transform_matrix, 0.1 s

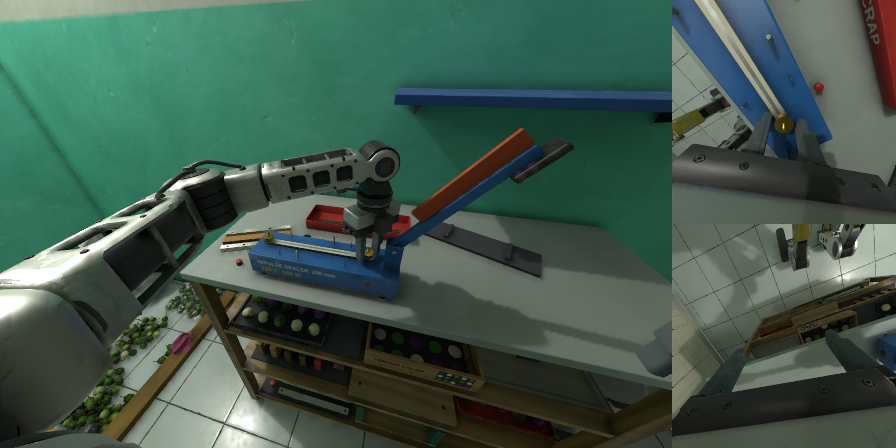R 319 -251 221, 0 0 -100, 0 100 0, 110. L 508 113 91, 0 0 -100, 82 -58 0, 34. Base. Camera 122 34 427, 77 32 -56, 38 -93 0
right matrix: -1.000 -0.002 0.003 0.319 -0.002 1.000 0.001 -0.251 -0.003 0.001 -1.000 0.221; gripper: 0.110
left matrix: 0.577 0.817 0.000 0.508 0.817 -0.577 0.001 0.113 0.001 -0.001 -1.000 0.091; gripper: 0.034
base: 0.000 0.000 0.000

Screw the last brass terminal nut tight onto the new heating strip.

left matrix: 0.152 0.988 -0.001 0.508 0.988 -0.152 0.001 0.113 0.001 -0.001 -1.000 0.091
